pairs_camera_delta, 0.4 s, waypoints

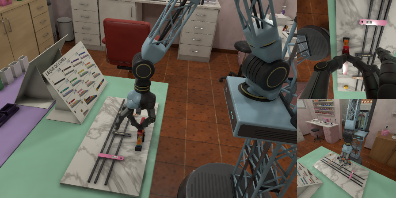R -35 109 1014, -6 83 56, -99 -13 10, 0, tips 0 -10 175, 30 94 176, 0 9 178, -30 95 176. Camera 778, 5 -83 -56

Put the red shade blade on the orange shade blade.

position x=+0 y=+9 z=-1 rotation rx=+0.0 ry=-0.1 rz=-0.1 thumb thumb_x=+0 thumb_y=+18 thumb_z=-9 index index_x=+0 index_y=+0 index_z=+0 middle middle_x=+0 middle_y=-29 middle_z=-16 ring ring_x=+0 ring_y=+1 ring_z=+0
